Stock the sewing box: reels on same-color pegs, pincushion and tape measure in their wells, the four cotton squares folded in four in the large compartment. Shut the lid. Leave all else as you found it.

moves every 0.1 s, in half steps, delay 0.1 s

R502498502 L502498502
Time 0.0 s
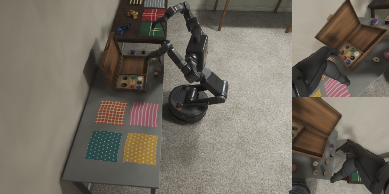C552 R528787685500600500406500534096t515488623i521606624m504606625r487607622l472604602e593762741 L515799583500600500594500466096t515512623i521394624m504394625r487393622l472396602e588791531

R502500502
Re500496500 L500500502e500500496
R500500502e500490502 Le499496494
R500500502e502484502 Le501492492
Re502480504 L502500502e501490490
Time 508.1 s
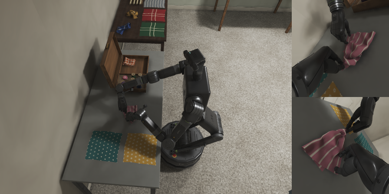C552 R446881512492600496528499404024t515520625i515574626m506543574r490540566l479540559e512814551 L465872479499600500586501448000t515461625i517448626m507455563r490457556l478458551e540856420

R504498504
R506500503498500500500
hold
hold
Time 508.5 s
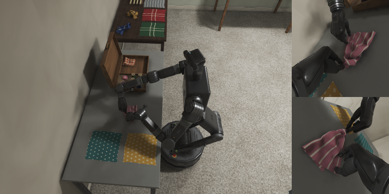C552 R446881512492600496528498404024t514520625i515574626m506543574r490540566l479540559e512816554 L465872479499600500586501448000t515461625i517448626m507455563r490457556l478458551e540856420

R504500502
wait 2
Rt502500500
R504502502
R504502502500500500500
R504504502
hold
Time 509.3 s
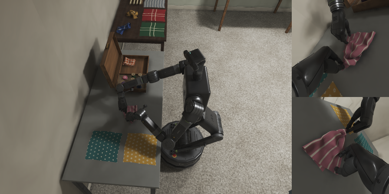C552 R446881512492600496528499404024t514520624i515574626m506543574r490540566l479540559e512816553 L465872479499600500586501448000t515461625i517448626m507455563r490457556l478458551e540856420

Rt502500500
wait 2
R504504502
Ri499499499
hold
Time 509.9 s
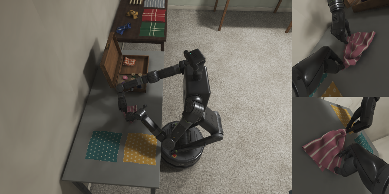C552 R446881512492600496528499404024t515520624i515574626m506543574r490540566l479540559e512815552 L465872479499600500586501448000t515461625i517448626m507455563r490457556l478458551e540856420

Rt502501500
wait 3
R504506502502500500500
hold
R506504501t501502500i501498500
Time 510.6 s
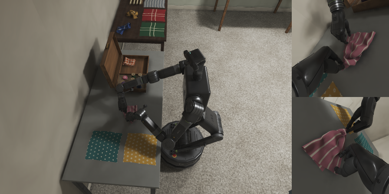C552 R446882512491600498528500404023t515520624i515573625m506543574r490540566l479540559e512815551 L465872479499600500586501448000t515461625i517448626m507455563r490457556l478458551e540856420

Rt501507499i501494499m500500497r500500498l500500498
Ri501494499r500500497
R504504504t500506499m500500497l501500497
Rt500503500i500499500m500500497r500500497
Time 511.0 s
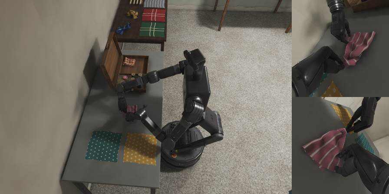C552 R446882512492600498528500404016t515524623i516568624m506543571r490540564l478540557e512815552 L465872479499600500586501448000t515461625i517448626m507455563r490457556l478458551e540856420

R504504502t500501501m500500497r500500497l500501498
Rt500499501i499502501r500501498
hold
Rm500500501r500501501l500499501
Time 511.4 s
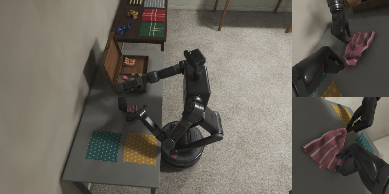C552 R446882512491600498528500404016t515525624i515568625m506543568r490541561l478540555e512815551 L465872479499600500586501448000t515461625i517448626m507455563r490457556l478458551e540856420

Rm500500502
Rt500501500i500499500m500500503r500500502l501499502
Rt501509498i501491498m500500501
R504504502t502519495i503481495m500501499r499500499l500501499
Rt503526491i504475491m500500497r499500497l500500498
Rt502521492i503480492m500500497l500500498
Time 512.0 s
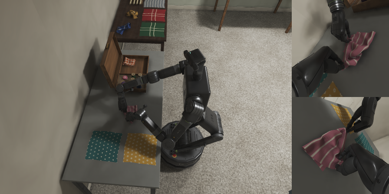C552 R446882512492600497528500404000t516537621i517558623m507544569r490541562l479540556e512815551 L464872479499600500586501448000t515461625i517448626m507455563r490457556l478458551e540856420

Rt501514495i502483493m500500497r500501497l501501498
Rm500500497r500501497l501501498
R503502506t502514495i503482493m500500497l500501498
Rt502515494i504480492r500501497l500500498
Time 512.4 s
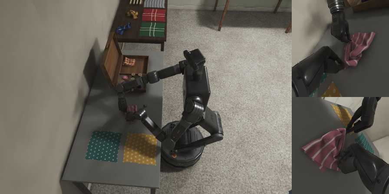C552 R446882511492600497528499404000t516542620i516557623m507544566r490542558l479541553e512815551 L465872479498600500586502448000t515461625i517448626m507455563r490457556l478458551e540856421

R503504506t502516493m500501498l500501498
Rt502517493i504479491
Rm500501499r500501499
Ri504478490
Rt502518492
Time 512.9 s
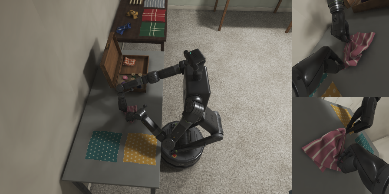C552 R446882511492600497528499404000t516542621i517556624m507545563r490543556l478542551e512815551 L464872479498600500586502448000t515461625i517448626m507455563r490457556l478458551e540856421

R503504506
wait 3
R503498506 L504494500500502500500
R505492508502502500500 L504490500500504500500
R507480507i503477490 L504484500500508498500
R509468509502504500500t503519492e500512560 L504476502498510498500
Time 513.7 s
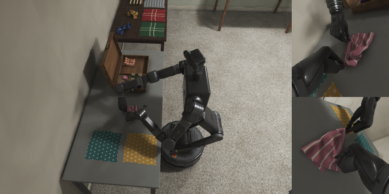C552 R447880511492600497527500404000t515542621i517556624m507545563r490543556l478542551e512818557 L465871479499600501584501446000t515460625i517448626m507455563r490457556l478458551e540855420

R511456505502504500500i503477489e497498553 L506470501498512498500
R513452505502504498500t503520491i504477489e500494546 L508468501498516498500
R515450505502504498500t503521491i504476489e500494542 L510468503500516498500
R517448506500506498500e500494542 L511464505500516500500
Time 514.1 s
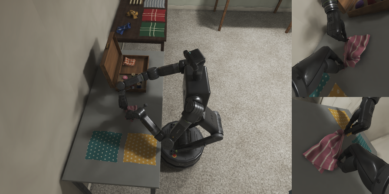C552 R449871512493600499525501403000t514542622i516556624m507545563r490543556l478542551e512818567 L466865479500600500578500438000t515461625i517448626m507455563r490457556l478458551e536853419

R519452510500506498500i505476488 L515466507500516500500
R523454514500508498500t504522490i505475488 L515466507500516500500
R527458513502508498500 L517468506500516500500
R529458513500508498500 L517466506500516500500
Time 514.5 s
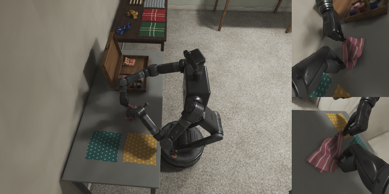C552 R454861514494600500519501402000t514542622i516556625m507545563r490543556l478542551e513817577 L469858481500600500569500428000t515460625i517448626m507455563r490457556l478458551e534850418

R527460513500508496500 L517466506500516500500
R527460513500508496500 L515466507500516500500
R527460513500508496500 L517468508500516498500
R529460513500508498500 L517468508500514498500
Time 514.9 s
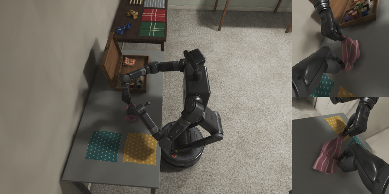C552 R459854516496600500514500401000t514542622i516555625m507545563r490543556l478542551e515817585 L471852482500600500562500422000t515460625i517448626m507455563r490457556l478458551e531847418

R529460513502508498500 L517468506500514500500
R527460513502508496500 L515466507500516500500
R527460511500508496500e505484530 L517468506500516500500
R527460511500510496500 L517466506500516500500
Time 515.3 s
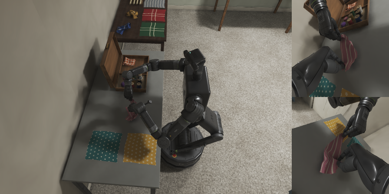C552 R465846519498600501507501400000t514542622i516555625m507545563r490543556l478542551e516815591 L475845483500600500552500415000t514460625i517448626m507455563r490457556l478458551e528844418

R529462513500510498500 L519466506498514500500
R531462513500508498500t504523490 L517466508500514500500
R533464513500508498500 L519468508500514500500
R535466513500510498500i505474487 L521466508500514500500
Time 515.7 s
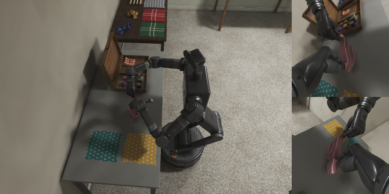C552 R470839521500600501501501400000t514542623i516556625m507545563r490543556l478542551e518812597 L478839485500600500544500410000t514459625i517448626m507455563r490457556l478458551e525842419

R537468511500510500500 L523466508500514500500e485478495
R537468511500510500500 L523466508500514500500e485470487
R535468511500508500500t504523489 L523468506500512500500e487470487
R535468511500508498500 L525468508500512500500e485470487
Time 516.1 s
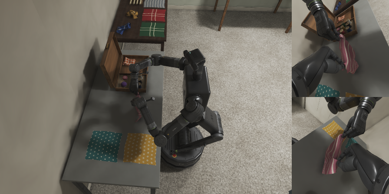C552 R477833523500600500495500400000t514542623i517556625m507545563r490543556l478542551e521811603 L482833486500600500535500406000t514459625i517448626m507455563r490457556l478458551e522836417

R537468511500510498500 L525468508500512500500e485466485
R537468513502510500500 L525468508500512500500e485468489
R537468513502510500500 L523466508500512500500e487466491
R537470511500510500500 L525466508500512498500e487464489
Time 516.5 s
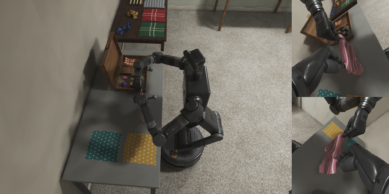C552 R486826525500600501486501401000t514542623i517556625m507545563r490543556l478542551e524808608 L487826488500600500526500403000t514459625i517448626m507455563r490457556l478458551e519830415

R537470511500508500500 L525466508500512500500e485468495
R537468511500508500500 L525468508500512500500e486476503
R537468511500510500500 L523468508500514500500e486472501
R535468511500510500500 L523466508500514500500e487464493
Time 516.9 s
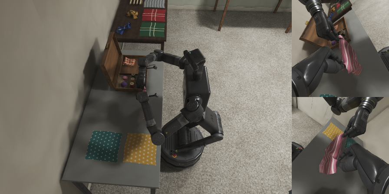C552 R492821527500600501481501402000t514542623i517556625m507545563r490543556l478542551e526805612 L491820489500600500518500402000t513459625i517448626m507455563r490457556l478458551e516824414

R533472509500508498500 L523472508500512500500e489470495
R527476507500506498500 L518474504500508500500
R521484506500504500500 L512482503500506498500
R513490505 L508488501
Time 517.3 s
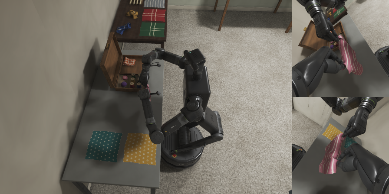C552 R497816528500600500476500403000t514542623i517556625m507545563r490543556l478542551e528803615 L495815491500600500511500401000t513459625i517448626m507455563r490457556l478458551e514819414

R506494503500502500500 L504496502500502500500
L502498500
hold
R502498500
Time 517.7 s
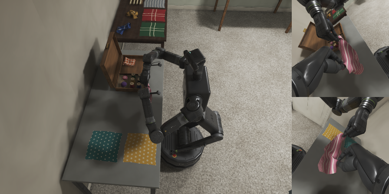C552 R498815529500600500475500403000t514542623i517556625m507545563r490543556l478542551e528803615 L495815491500600500510500401000t513459625i517448626m507455563r490457556l478458551e514819414

hold
hold
hold
hold
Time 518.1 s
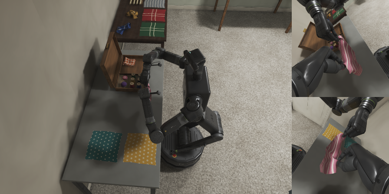C552 R498815528500600500475500403000t514542623i517556625m507545563r490543556l478542551e528803615 L495814491500600500510500401000t513459625i517448626m507455563r490457556l478458551e514819414

hold
hold
hold
hold
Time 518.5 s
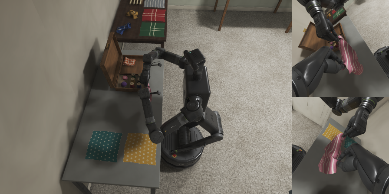C552 R498815528500600500475500403000t514542623i517556625m507545563r490543556l478542551e528803615 L495814491500600500510500401000t513459625i517448626m507455563r490457556l478458551e514819414

hold
hold
hold
hold
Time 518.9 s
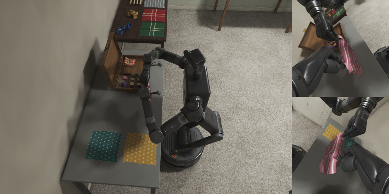C552 R498815528500600500475500403000t514542623i517556625m507545563r490543556l478542551e528803615 L495814491500600500510500401000t513459625i517448626m507455563r490457556l478458551e514819414

hold
hold
hold
hold
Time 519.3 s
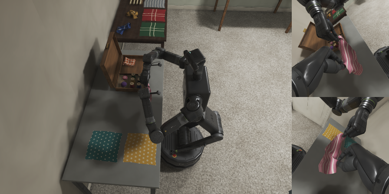C552 R498815528500600500475500403000t514542623i517556625m507545563r490543556l478542551e528803615 L495814491500600500510500401000t513459625i517448626m507455563r490457556l478458551e514819414

hold
hold
hold
hold
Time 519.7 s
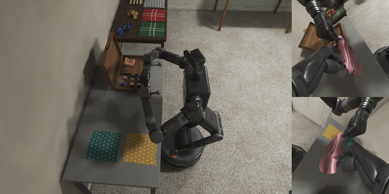C552 R498815528500600500475500403000t514542623i517556625m507545563r490543556l478542551e528803615 L495814491500600500510500401000t513459625i517448626m507455563r490457556l478458551e514819414

hold
hold
hold
hold
hold
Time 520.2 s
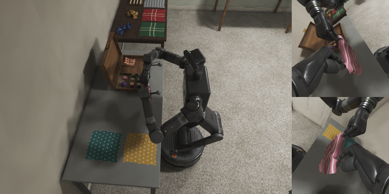C552 R498815528500600500475500403000t514542623i517556625m507545563r490543556l478542551e528803615 L495814491500600500510500401000t513459625i517448626m507455563r490457556l478458551e514819414

hold
R506500499 L508500499
R514502499 L514504499
R526506498 L524508498
R534508495 L532510497
R541512492500498500500 L542514498
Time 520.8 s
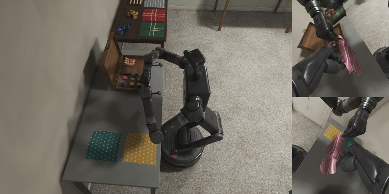C552 R502817528500600500475500403000t514542623i517556625m507545563r490543556l478542551e529803616 L499816491500600500510500401000t513459625i517448626m507455563r490457556l478458551e515820413

R541516492 L542520498
R524528496500496500500 L526530500500502500500
R500538498500494500500 L502538502500504500500
R480544502 L482542502500506500500
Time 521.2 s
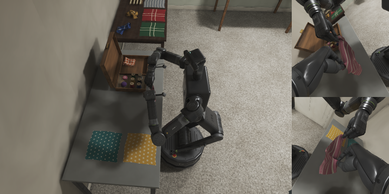C552 R507821527500600500477500403000t514542623i517556625m507545563r490543556l478542551e531807617 L505821491500600500510500400000t513459625i517449626m507455563r490457556l478458551e518824411

R470540503500496500500 L472540503500506500500
R466534503500496500500 L466536501500504500500
R464530501 L464532501
R462530502500498500500 L460530502500502500500
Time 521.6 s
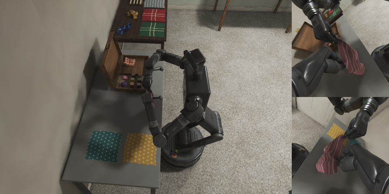C552 R501829527500600500480500402000t514542623i517556625m507545563r490543556l478542551e531811616 L499829491500600500506500400000t513459625i517449626m507455563r490457556l478458551e520828411

R462530502500496500500 L460530504
R462530502 L462528504500502502500
R462530504500498502500 L462530504500504502500
R462532504 L464530503
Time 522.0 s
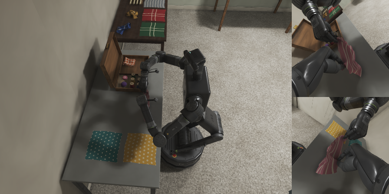C552 R492836528501600500482500402000t514542623i517556625m507545563r490543556l478542551e530814614 L490836492500600500505500400000t513459625i517449626m507455563r490457556l478458551e520830413

R462532504500498502500 L464532501
R464534501500498500500 L464534501
R466532501 L464534501500502500500
R466534501500498500500 L464534503
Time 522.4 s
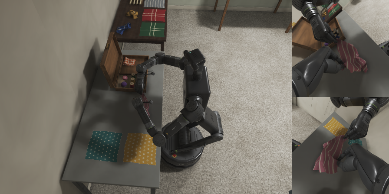C552 R484843528501600500483501401000t514542623i517556625m507545563r490543556l478542551e529817611 L482843492500600500503500400000t513459625i517449626m507455563r490457556l478458551e520832415

R466534503 L466534501500502502500
R466536503e493506489 L466534501
R466534503 L466534503500502502500
R464532503500498502500 L466534503
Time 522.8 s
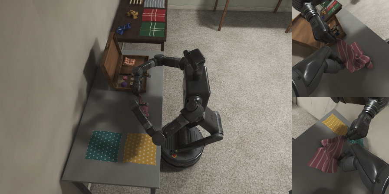C552 R476852529501600501484501401000t514542623i517556625m507545563r490543556l478542551e527819609 L473852493500600500501500400000t513459625i517449626m507455563r490457556l478458551e519834418

R466534501 L466534501
R466536501 L464534501500502500500
R466536503 L464534501
R464534503500498500500 L464534503
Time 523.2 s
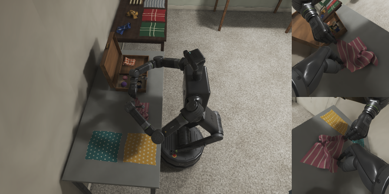C552 R469858529500600500485500401000t514542623i517556625m507545563r490543556l478542551e526822604 L467858493500600500500500400000t513459625i517449626m507455563r490457556l478458551e518835422

R464532501 L466534503
R466532501 L466534501
R466534503 L466534501
R464534503 L464534503
